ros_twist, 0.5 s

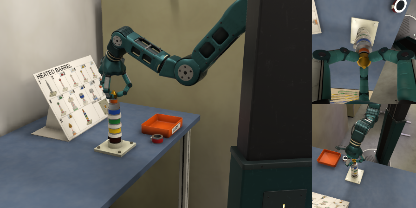R 392 424 208, 0 -1 -100, -81 -59 1, 21, tips 0 -19 135, 16 9 135, -16 9 136. Base. Camera -1011 436 652, 94 -11 -32, -12 -99 0

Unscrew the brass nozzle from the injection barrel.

twist: {linear: {x: 0.001, y: 0.001, z: 0.001}, angular: {x: 0.01, y: -0.01, z: 0.08}}
gripper: {position: 0.006}
thumb: {thumb_x: 0.000, thumb_y: -0.005, thumb_z: 0.004}
index: {index_x: 0.008, index_y: 0.004, index_z: 0.006}
middle: {middle_x: -0.008, middle_y: 0.004, middle_z: 0.006}
cmd_vel: {linear: {x: 0.000, y: 0.000}, angular: {z: 0.000}}
